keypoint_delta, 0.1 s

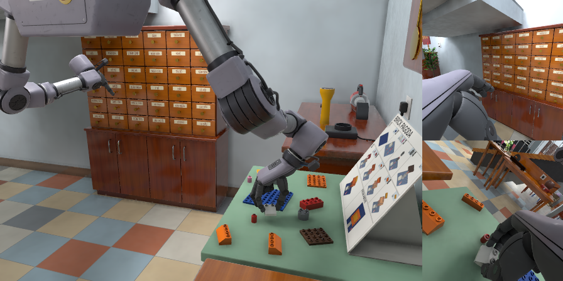R 160 456 872, -1 100 -1, -100 -1 1, 26, tips 14 26 124, 22 66 125, 5 67 125, -12 42 56, -28 40 51. L -457 202 1510, 38 75 54, 53 30 -79, 96, tips 15 12 123, 26 -105 124, 5 -106 125, -16 -106 122, -40 -102 103. Base. Camera 496, 0 29 96, 100 1 0

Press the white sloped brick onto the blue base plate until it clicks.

R497499516485500497515500507t504531488i499482494m500485494r500500500l500500500 L500500500 B500500500
